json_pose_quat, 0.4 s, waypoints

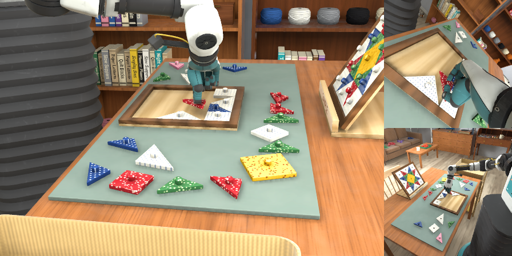R 336 -478 49, 0 -1 -100, 33 94 -1, 3, tips 18 33 106, 18 58 108, 7 44 67, -10 41 60, -22 40 54. Base. Camera -15 -1432 414, 31 87 -39, 94 -34 -3
{"arm": {"position": [0.336, -0.478, 0.049], "rotation": [0.000, 0.167, 0.986, -0.003], "gripper": 0.003, "thumb": [0.018, 0.033, 0.106], "index": [0.018, 0.058, 0.108], "middle": [0.007, 0.044, 0.067], "ring": [-0.010, 0.041, 0.060], "little": [-0.022, 0.040, 0.054]}, "base": [0.000, 0.000, 0.000]}

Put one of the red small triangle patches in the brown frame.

{"arm": {"position": [0.336, -0.478, 0.024], "rotation": [-0.001, 0.177, 0.984, -0.001], "gripper": 0.000, "thumb": [0.018, 0.034, 0.106], "index": [0.019, 0.054, 0.106], "little": [-0.021, 0.040, 0.055]}}
